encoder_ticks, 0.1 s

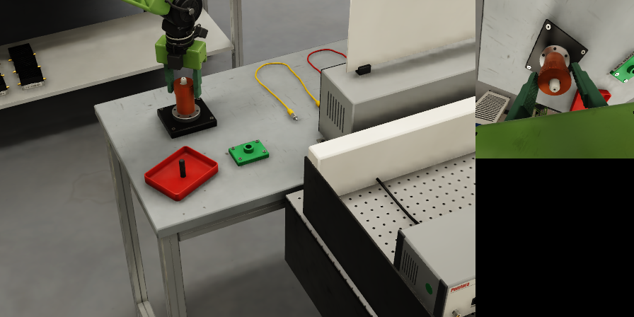R joints -8 41 87 0 52 151, 932 126 88, 0 0 -100, 61 -79 0, 59. Torso joints 613. Camera 222 -1301 1191, 39 66 -64, 84 -53 -3
1954,2520,3038,2048,2635,3764,59,613

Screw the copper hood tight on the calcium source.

1954,2519,3039,2048,2634,3543,59,613
